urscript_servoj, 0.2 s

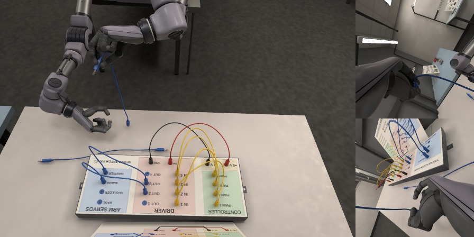R joints 54 2 43 66 -83 29, 673 -56 89, -38 91 -15, 84 27 -46, 10, tips 15 29 109, 22 64 109, 5 44 74, -11 40 66, -27 37 59. L joints 73 -9 67 58 -84 -68, 714 -25 396, 52 -52 -68, 15 84 -53, 5, tips 15 -37 124, 21 -58 126, 5 -56 125, -12 -43 55, -28 -40 51. Torso joints 354. Base. Camera 1241 177 839, -61 2 -79, -1 100 4
servoj([0.9478, 0.0293, 0.7552, 1.1487, -1.4418, 0.5110]) # right
rq_move(228) # right
set_thumb([0.015, 0.029, 0.109]) # right
set_index([0.022, 0.064, 0.109]) # right
set_middle([0.005, 0.044, 0.074]) # right
set_ring([-0.011, 0.040, 0.066]) # right
set_little([-0.027, 0.037, 0.059]) # right
servoj([1.2657, -0.1649, 1.1610, 1.0153, -1.4674, -1.1920]) # left
rq_move(243) # left
set_thumb([0.015, -0.037, 0.124]) # left
set_index([0.021, -0.058, 0.126]) # left
set_middle([0.005, -0.056, 0.125]) # left
set_ring([-0.012, -0.043, 0.055]) # left
set_little([-0.028, -0.040, 0.051]) # left
set_torso([0.354])
set_base([0.000, 0.000, 0.0000])

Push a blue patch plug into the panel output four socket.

servoj([0.9475, 0.0311, 0.7563, 1.1487, -1.4432, 0.5107]) # right
set_middle([0.005, 0.044, 0.073]) # right
set_ring([-0.012, 0.040, 0.066]) # right
set_little([-0.027, 0.038, 0.059]) # right
servoj([1.2557, -0.1656, 1.1653, 1.0147, -1.4669, -1.1963]) # left
rq_move(255) # left
set_thumb([0.020, -0.060, 0.114]) # left
set_index([0.020, -0.042, 0.119]) # left
set_middle([0.005, -0.043, 0.118]) # left
set_ring([-0.012, -0.042, 0.056]) # left
set_little([-0.028, -0.040, 0.050]) # left
